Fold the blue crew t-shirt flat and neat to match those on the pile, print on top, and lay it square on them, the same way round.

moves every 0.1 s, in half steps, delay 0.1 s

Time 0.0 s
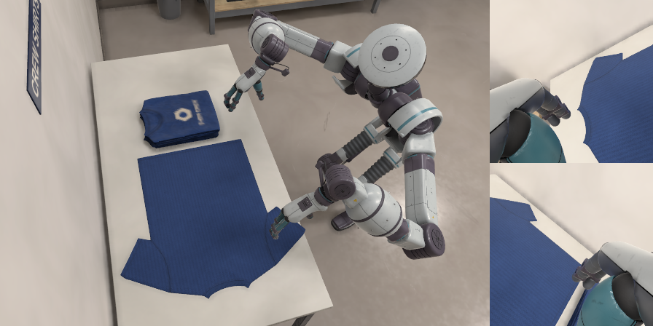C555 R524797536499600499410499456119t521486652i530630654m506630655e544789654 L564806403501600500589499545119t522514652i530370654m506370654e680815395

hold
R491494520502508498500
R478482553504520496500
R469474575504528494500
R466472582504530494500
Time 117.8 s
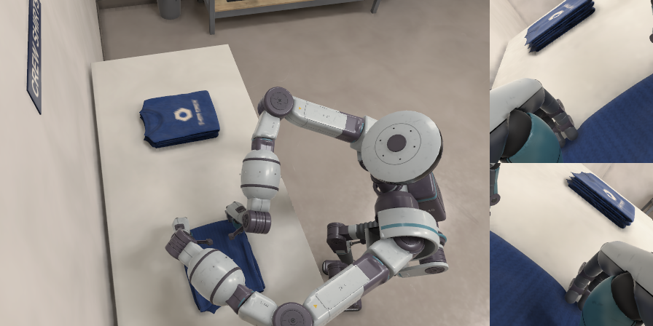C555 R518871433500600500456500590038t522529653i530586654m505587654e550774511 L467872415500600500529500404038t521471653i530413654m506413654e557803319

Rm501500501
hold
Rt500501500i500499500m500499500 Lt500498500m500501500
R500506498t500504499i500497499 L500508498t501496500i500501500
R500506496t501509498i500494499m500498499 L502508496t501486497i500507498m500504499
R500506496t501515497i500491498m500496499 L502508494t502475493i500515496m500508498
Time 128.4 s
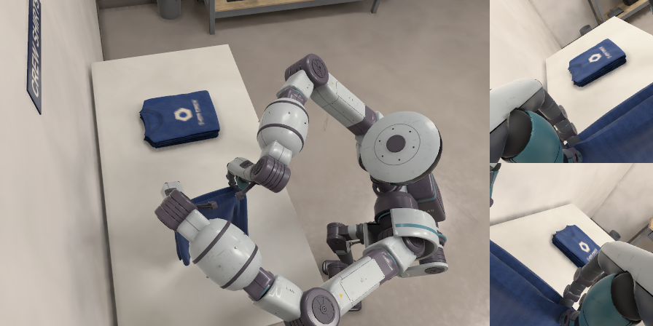C555 R517780423500600500447500585000t524552651i533571655m506568653e572730506 L469781400500600500539500408000t523449651i530429655m506432654e565766320

R471478529500486502500 L482476511500488502500
R469482531500486500500 L483484513500486502500
R466488536500486500500 L481488513500486500500
R464492536500486502500e506502536 L479490513500486500500
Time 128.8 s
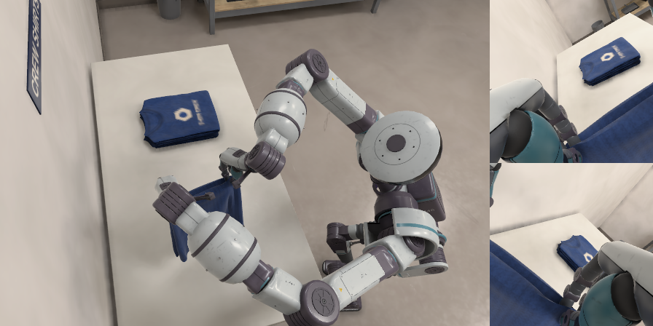C555 R511775429500600500439500579000t524552651i533571655m506568653e573730512 L465777401500600501547501412000t523449651i530429655m506432654e564762323

R462492540498486502500e506504538 L477490515500484502500
R460490542498484500500e504508538 L479490517498482502500
R458492544500482500500 L479492519498482500500
R456494544500482502500 L475494521500484500500
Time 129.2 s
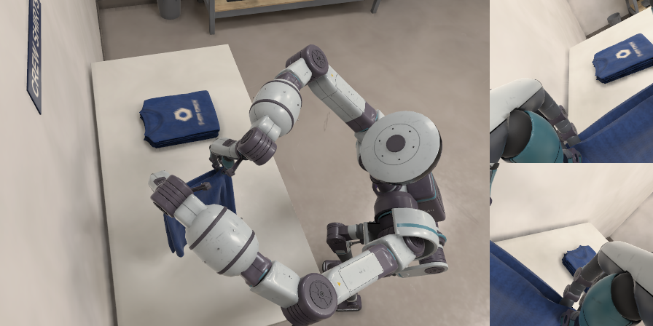C555 R503773438500600500431500572000t524552651i533571655m506568653e574731520 L460775404500600500557500418000t522449651i530429655m506432654e562759327

R452494546498482502500i496476489 L475494521500482500500
R450494544498482500500m501492496 L475496523500482502500e495482522
R450494546500482500500i493477490 L475494525500482502500e495480524
R452494548500482502500i490481492m501491496 L475494525500482502500
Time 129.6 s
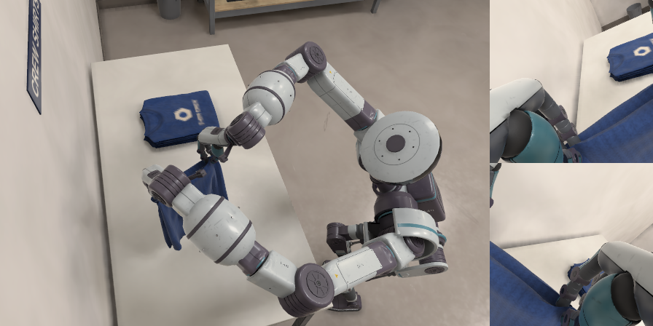C555 R493772447500600500422500563000t524553651i539567654m506568653e574735528 L455774409500600500567500426000t522449651i530429655m506432654e560756333

R450496550498482502500i492480491 L475494527500482500500
R448498550498482500500i496477490 L475498527500482500500
R446498548500482500500t504528487 L475498529500482502500
R448498546500482502500 L475498529500480502500
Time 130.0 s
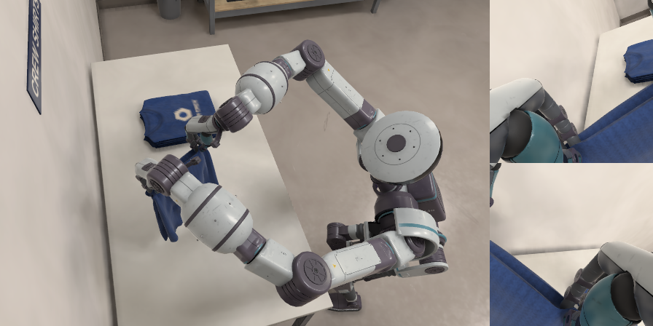C555 R483771458501600500415500552000t521554651i531570655m506568653e573739535 L450772415501600500576500435000t522449651i530429655m506432654e558754339

R450498546498482502500 L477498529500482502500
R452498546498482502500i498476489m501490496e487538527 L477498531500482500500
R452498546500482502500e485542523 L477498533500484500500
R450502546500484502500 L477500533498484502500e492482540
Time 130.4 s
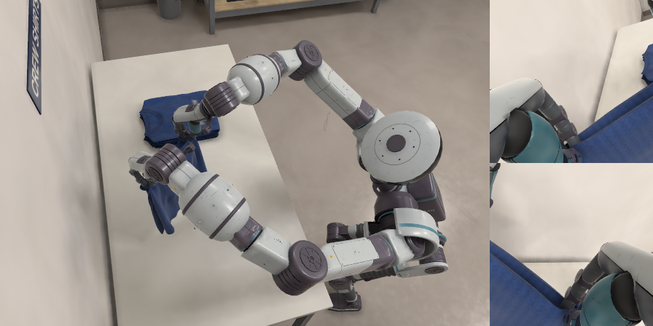C555 R472770467500600500408500540000t520554651i529570655m506568653e572744540 L445772421500600501584500446000t522449652i530429655m506432654e556751346

R450500544498484502500t506529486 L479502531498484502500e494482538
R454498542498484500500i503474489 L481498533500484502500e494484538
R458498542500486500500 L481498531500484500500
R456500540500486502500 L481498533500484500500
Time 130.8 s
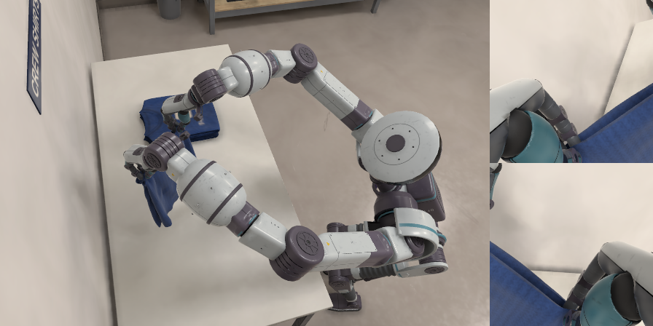C555 R462771477500600500404500529000t521553651i528571655m506568653e570750543 L440772428500600500590500456000t522450652i530429654m506432654e554749355

R456500540500486502500 L481502531500486502500
R458500542500486502500t503530486m500490495 L481502533500486502500
R460500538500486502500 L481498531500486500500
R462500538500488502500 L483498531498488500500i499523490
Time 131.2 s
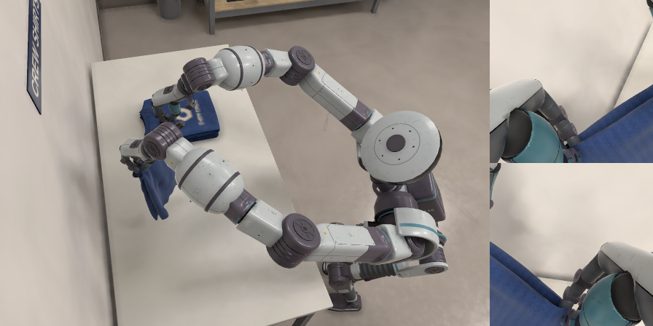C555 R453771486500600500402500519000t523553651i533569655m506568654e569753543 L437772435500600501594500466000t522450652i530429654m506432653e553747364

R463498534498488500500m501490495 L485498531498488502500
R465500532498490500500 L487500531500488502500
R467500529500490502500 L487500527500490500500
R469500529502490502500 L487500525500490500500
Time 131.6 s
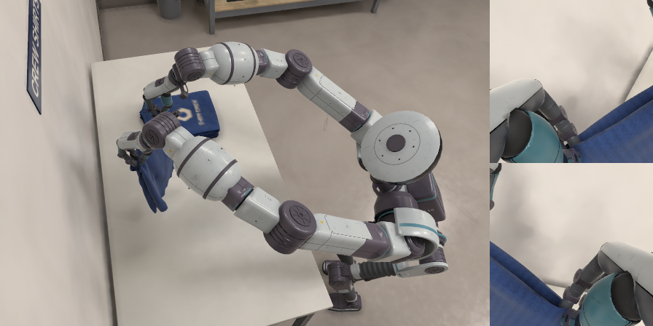C555 R445771493501600499401501510000t523553652i533569655m505567653e566756542 L433772441500600500597500474000t522450652i530429654m506432653e551747373

R471498527500490502500 L487500525500490500500
R473498525500492502500 L489500525500492502500
R475498523500494500500 L489500523498494502500
R477500519500494500500 L491500518498494500500
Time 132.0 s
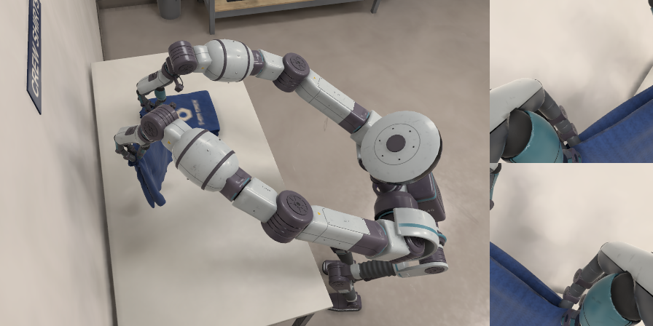C555 R439771499500600500400500503000t523553652i533570655m505567653e564758539 L431772446500600501598500481000t522450652i530429654m506432653e550748381

R481500517500494502500 L493500516500494500500
R485500517500494502500 L493500514500494500500e501498528
hold
R498498502
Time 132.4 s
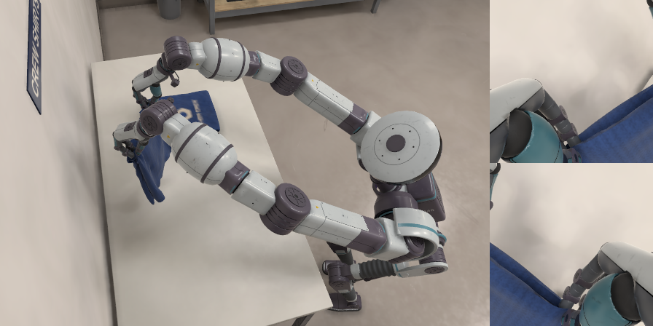C555 R434771503500600500400500499000t523553652i533569655m505567653e562759535 L429772450500600500599500485000t522450652i530429654m506432653e549748388

hold
hold
hold
hold
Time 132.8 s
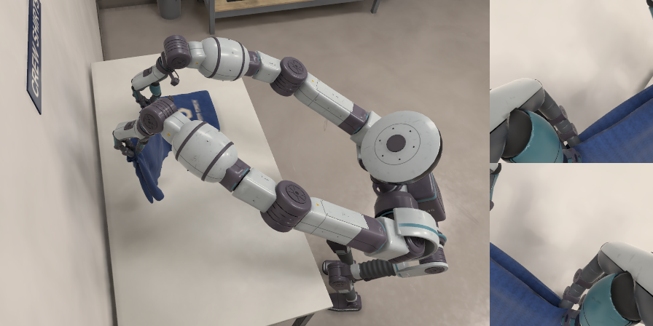C555 R434771504500600500400500499000t523553652i533569655m505567653e562759535 L429772450500600500599500485000t522450652i530429654m506432653e549748389

hold
hold
hold
hold
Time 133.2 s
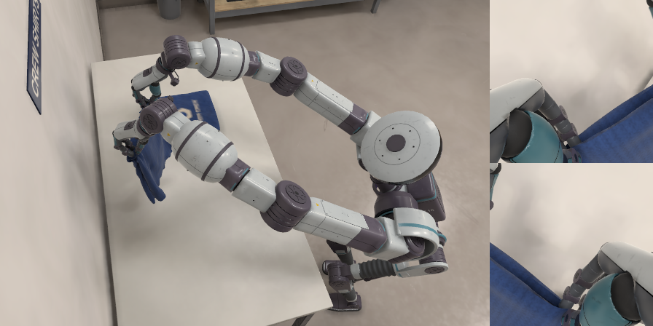C555 R434771504500600500400500499000t523553652i533569655m505567653e562759535 L429772450500600500599500485000t522450652i530429654m506432653e549748389

hold
hold
hold
hold
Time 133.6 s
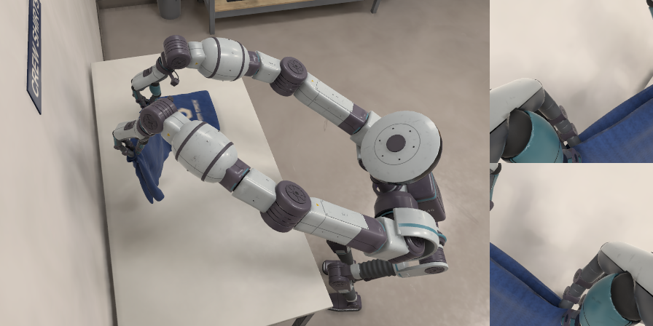C555 R434771504500600500400500499000t523553652i533569655m505567653e562759535 L429772450500600500599500485000t522450652i530429654m506432653e549748389

hold
hold
hold
hold
hold
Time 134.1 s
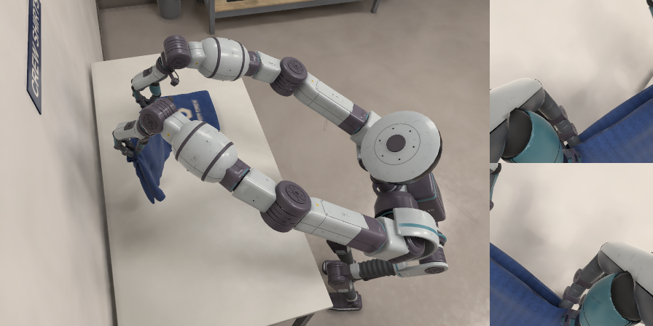C555 R434771504500600500400500499000t523553652i533569655m505567653e562759535 L429772450500600500599500485000t522450652i530429654m506432653e549748389

B500499500
B500497501
B501495501
B501493502
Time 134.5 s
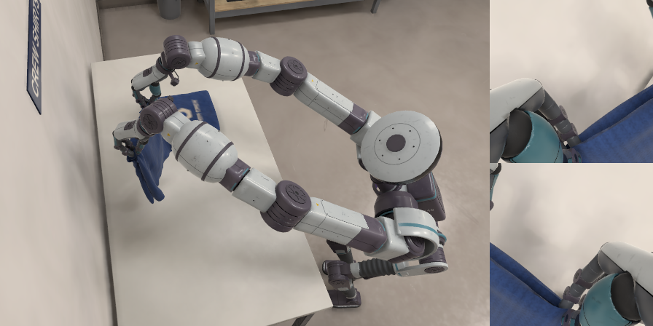C555 R434771504500600500400500498000t523553652i533569655m505567653e562759535 L429772450500600500599500486000t522450652i530429654m506432653e549748389

B501491503
B502489503
B502487504
B502486504
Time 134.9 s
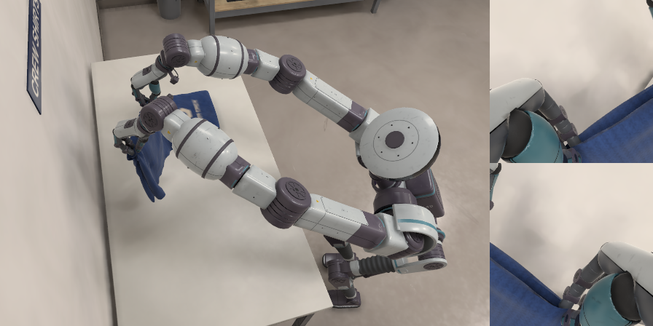C555 R433771506500600500400500498000t523553652i533569655m505567653e561759538 L429772453500600500599500486000t522450652i530429654m506432653e550748392

B502484505
B503482505
B503479506
B503477507
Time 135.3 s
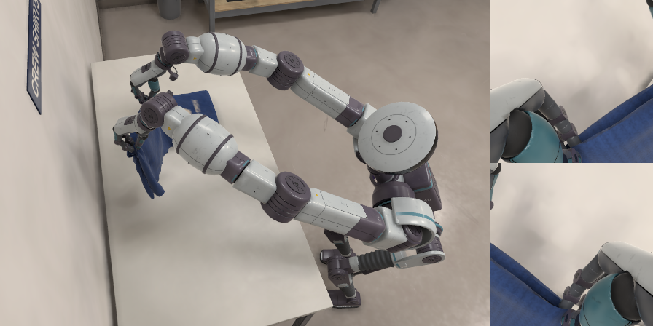C555 R432771509500600500400500496000t523553652i533569655m505567653e559759543 L428772456500600500599500488000t522449652i530430654m506432653e550748397

B503476507
B504475507
B504473508
B504471509
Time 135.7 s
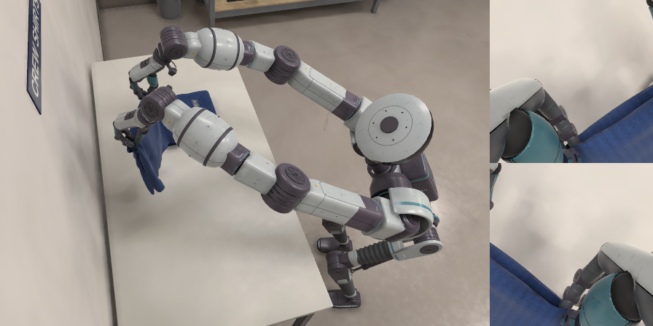C555 R430771515500600500400500494000t523553652i533569655m505567653e557759550 L427772461500600500599500490000t522449651i530430654m506432653e550748404

B504470509
B505469509
B505467510
B505465510
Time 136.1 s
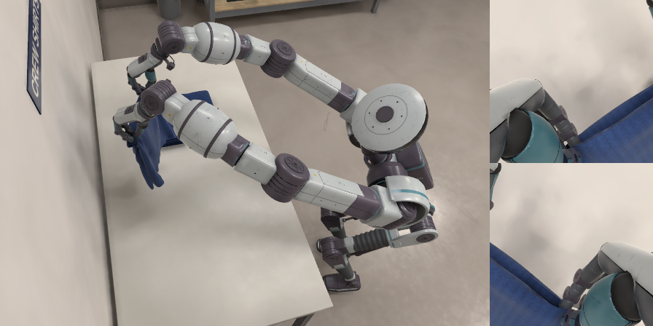C555 R427771521500600500400500492000t523553652i533569655m505567653e553759560 L426772467500600500600500492000t522449651i530430654m506432653e550748413

R500500500 B505464510
B506464511
B506463511
B506462511
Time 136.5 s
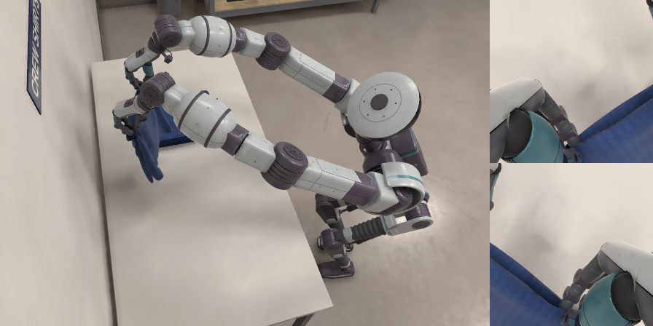C555 R424771528500600500401500488000t523553652i533569655m505567653e549759571 L424772474500600500600500496000t522449651i530430654m506432653e550748424

B506461512
B506460512
B506459512
B506458512
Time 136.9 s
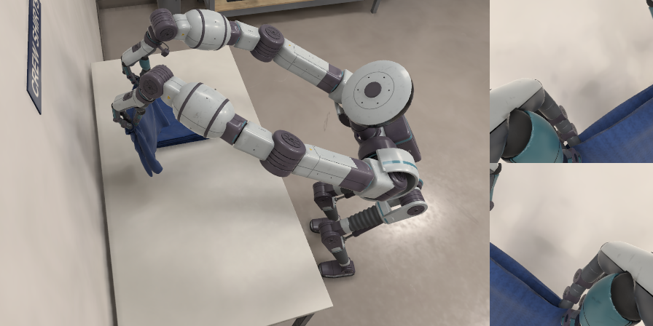C555 R420771536500600500401500485000t523553652i533569655m505567653e543759582 L422772482500600500600500499000t522449651i530430654m506433653e550748436

B506458512
B506458512
B506458513
B506458513
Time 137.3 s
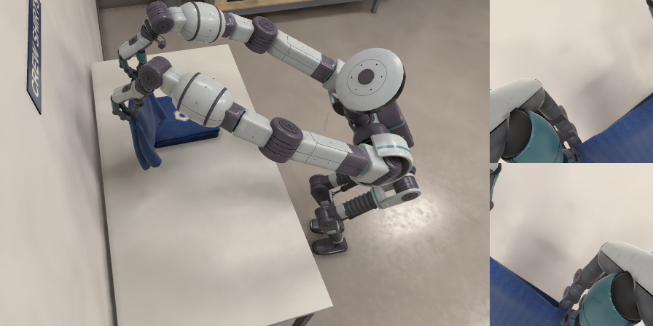C555 R416771544500600500402500482000t523553652i533569655m505567653e537759595 L419772491500600500600500502000t522449651i530430654m506433653e549748449

B506458513
B507458512
B507458512
B506458512
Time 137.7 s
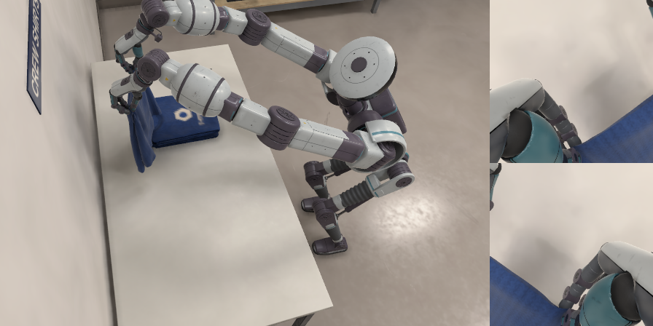C555 R411770552500600500402500478000t523553652i533569655m505567653e530759607 L417772498500600500600500506000t522449651i530430654m506433653e548748462

B506458512
B506459512
B506459512
B506460512
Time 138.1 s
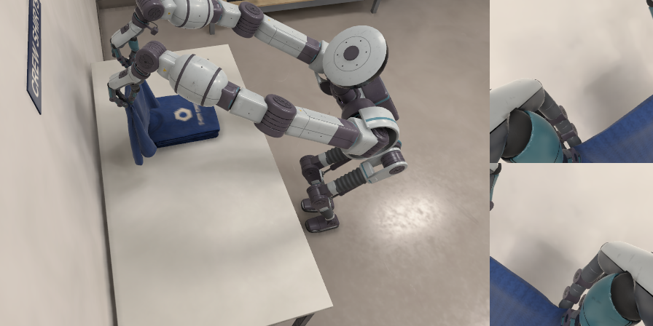C555 R406771560500600500403500475000t523553652i533569655m505567653e523759619 L414772507500600500600500510000t522449651i530430654m506433653e546748474

B506461512
B506462511
B506463511
B505463511
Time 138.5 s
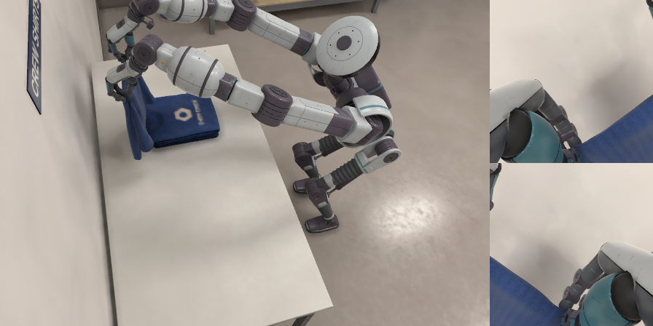C555 R401771567500600500404500471000t523553652i533569655m505567653e516759630 L410772514500600500599500513000t522449651i530430654m506433653e543748486

B505464511
B505466510
B505468509
B504469509
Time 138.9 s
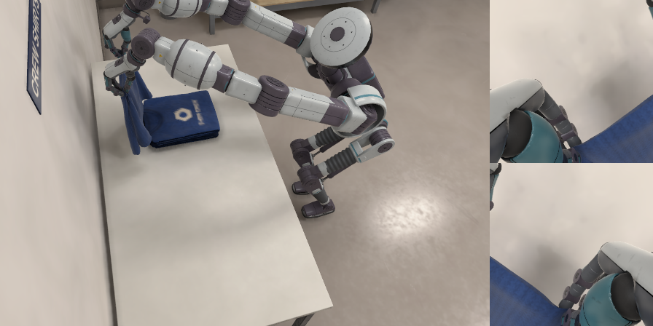C555 R396771573500600500405500468000t523553652i533569655m505567653e509759640 L407772521500600500599500516000t522449651i530430654m506433653e541748497

B504470509
B504471509
B504473508
B504474507
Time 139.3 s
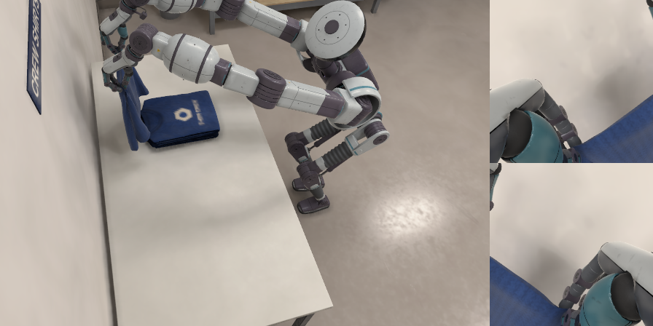C555 R392771578500600500406500466000t523553652i533569655m505567653e503759648 L405772526500600500598500519000t521449651i530430654m506433653e539748506

B504476507
B503478507
B503480506
B503482505
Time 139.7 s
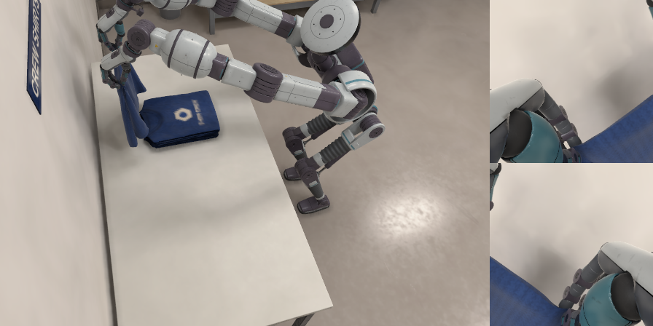C555 R389771582500600500407500464000t523553652i533569655m505567653e498759655 L402772530500600500598500521000t521449651i530430654m506433653e537748513

B502484505
B502485504
B502487504
B502489503
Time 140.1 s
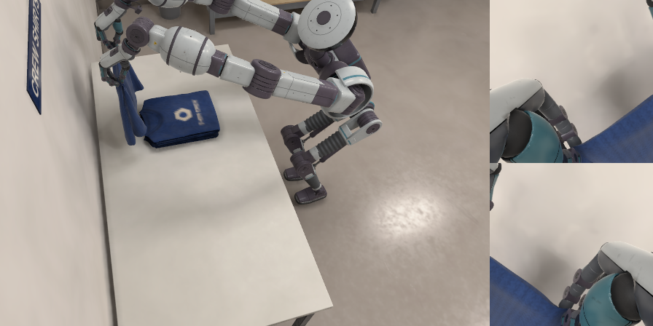C555 R386771585500600500407500463000t523553652i533569655m505567653e495759659 L401772533500600500598500522000t521449651i530430654m506433653e536748518

B501492503
B501494502
B500496501
hold
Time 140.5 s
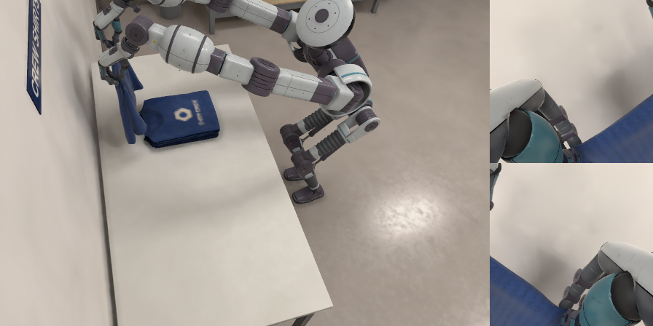C555 R385771586500600500407500462000t523553652i533569655m505567653e493759661 L400772534500600500597500523000t522449651i530430654m506433653e535748521

hold
hold
hold
hold
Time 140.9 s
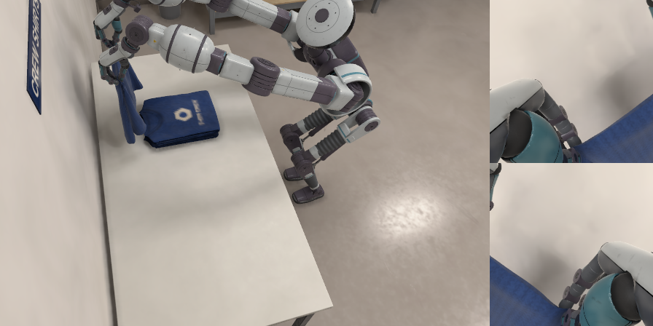C555 R385771586500600500407500462000t523553652i533569655m505567653e493759662 L400772534500600500597500523000t522449651i530430654m506433653e535748521

hold
hold
hold
hold
hold
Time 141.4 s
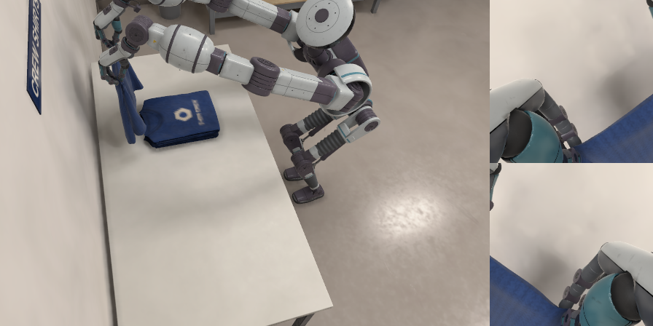C555 R385771586500600500407500462000t523553652i533569655m505567653e493759662 L400772534500600500597500523000t522449651i530430654m506433653e535748521

hold
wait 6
R492502496500500502500 L492500498498500502500
R484502493500500504500 L484500495498500504500
R478504491498500506500 L478504493498500506500
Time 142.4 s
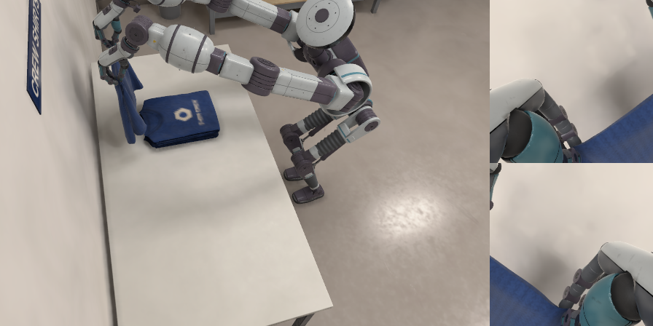C555 R384771586499600500407499462000t523553652i533569655m505567653e493759661 L399772534499600499597501523000t522449651i530430654m506433653e534748522

R476506493498500508500 L476504491498500508500
R474508493496500508500 L476506493496500510500
R476508491496500510500 L476506493496500510500
R476510491496500510500 L476512491496500510500
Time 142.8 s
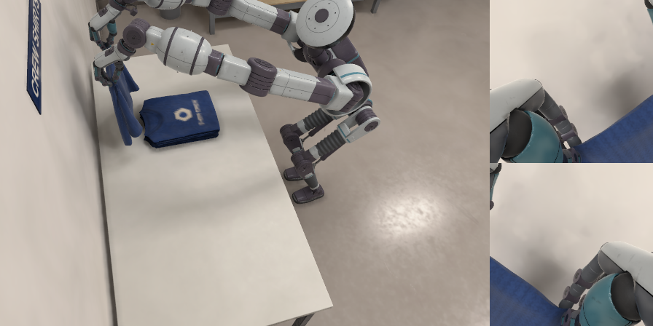C555 R379772584494600498408493462000t523553652i533569655m505567653e492760658 L394773533493600498597507522000t522449651i530430654m506433653e533751523

R475514489496500510500 L476514491496500510500
R478518491496500510500 L478518491498500510500
R482522491498500510500 L482520491498498510500
R484530493496500510500 L486530491497498512500
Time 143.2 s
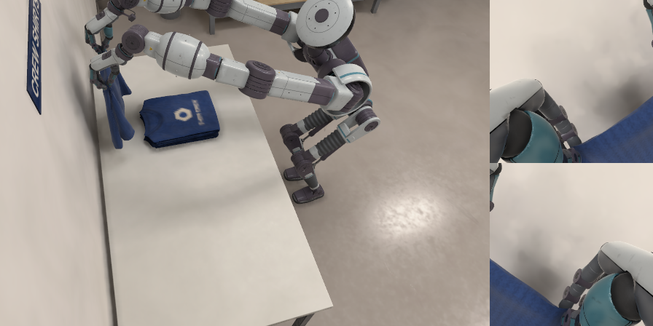C555 R374775582487599496408486463000t523553652i533569655m505567653e491763658 L388777531487599496597514522000t522449651i530430654m506433653e532753523

R486540493496498510500 L488540495496500510500i499523490e515502469
R490546498498498508500 L494546494498500508500
R498546498498500504500 L498546500t504470486
R510548504 L510546502
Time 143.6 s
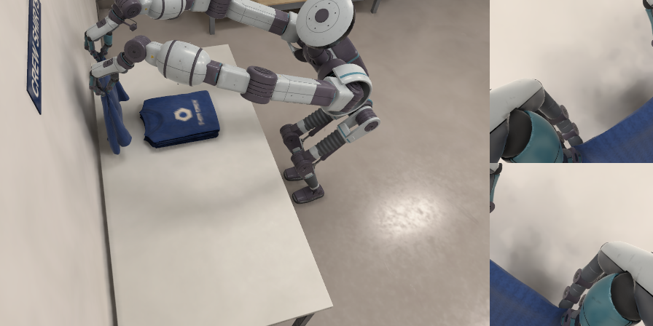C555 R371784580481598495410480462000t523553652i533570655m505567653e490768663 L386785530480598494595520522000t523449651i532430654m506434653e533754517

R520548505 L520546505m500509496
R530546509 L530546507
R536546510 L536546508500500500500e528488461
R539544512 L538544510
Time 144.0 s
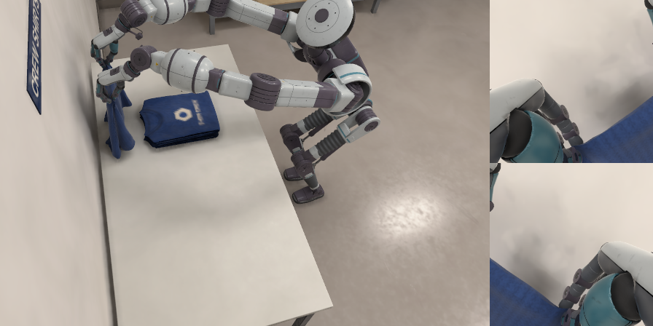C555 R375794582480598494410479463000t523553652i533570655m505567653e489772673 L390795530480598494595521523000t523448651i532430654m505435652e537755509

R541542514 L541538512t503470486e526496461
R543534514 L545534514e524508455
R547530514 L547530514
R549526514 L551528514e526502461
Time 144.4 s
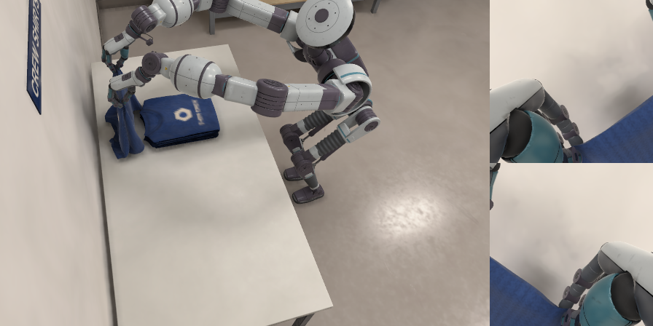C555 R384802584480598494410479463000t523553652i533570655m505567653e490775685 L399803533479598494595521522000t523448652i532430655m505435652e543753500

R551524518 L553524516e524516455
R553522518 L553522516
R553522518 L553524516
R553520516 L553522518
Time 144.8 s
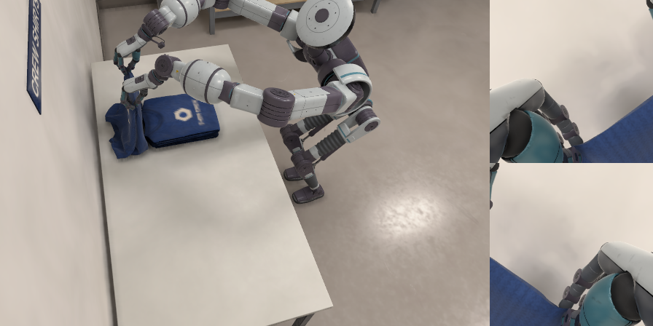C555 R395807587480598494410479463000t523553652i533570655m505567653e492777695 L410808536479598494595521522000t523448652i532430655m505435652e548755491

R553520518 L553520518e525506469
R553518518 L553518516e522518465
R553518516 L553518516e521516469
R553518516e516498535 L553520514e521506475
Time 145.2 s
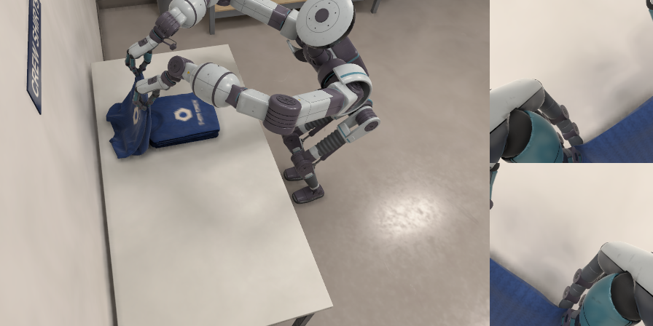C555 R406811591480598494410479463000t523553652i533569655m505567653e495778705 L421813540479598494595521522000t523448652i532430655m505435652e553757484

R551518516 L551516516
R549518516 L549518514e517516475
R547522516 L547520516e511530473
R543522514 L543524512e511528475
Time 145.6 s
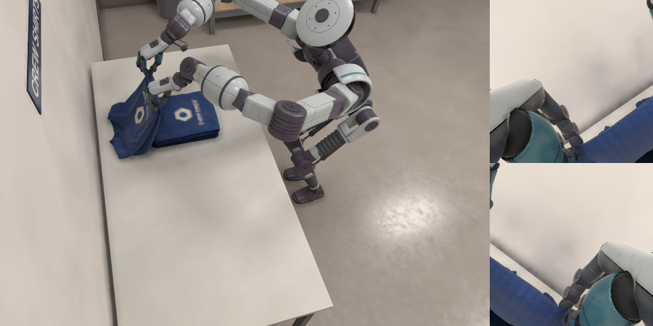C555 R417815594480598494410479463000t523553652i533570655m505567653e499779712 L432816543479598494595521522000t523448652i532430655m505435652e558759479

R541522512 L541522512e513510483
R541524512 L541524512
R539522512 L541522512
R537522512 L537524512
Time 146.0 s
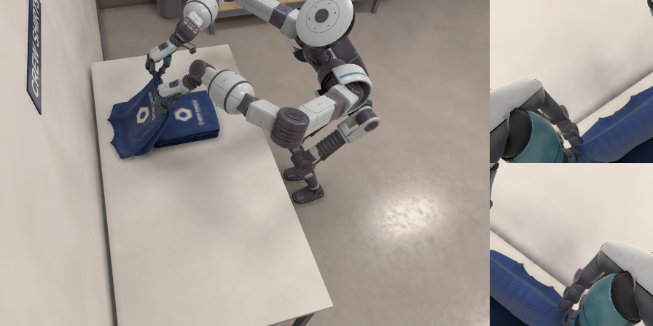C555 R426820596480598494410479463000t523553652i533570655m505567653e501781718 L441821545480598494595521522000t523448652i532430655m505435652e560762474

R534524510 L532524511
R531524511 L530522509
R530522509 L530522509e508502494
R528520509 L528520509e508496496
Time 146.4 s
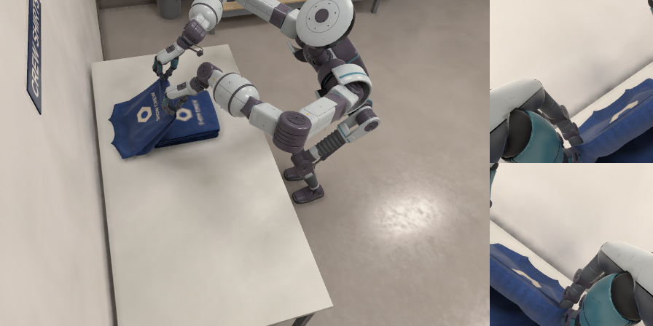C555 R432825598480598494410479462000t523553652i533570655m505567653e503783722 L448826547480598494595521522000t523448652i532430655m505435652e562764472

R524520509 L526520509e506500496
R522518507 L522518507
R520518505 L520518505
R518514505 L518514505
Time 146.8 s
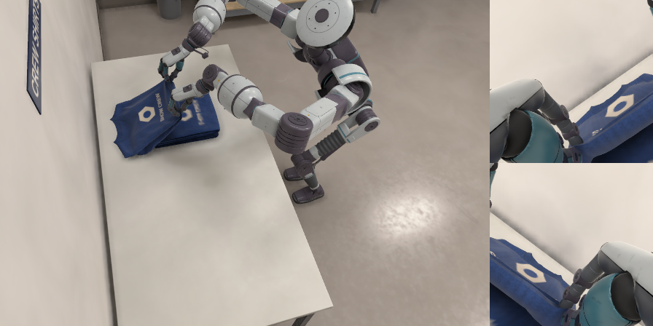C555 R438829600480598494410479462000t523553652i533570655m505567653e505785725 L453830549480598494595521522000t523448652i532430655m505435652e564765470

R514512505 L514512505
R510506504 L508508504
hold
R500500500
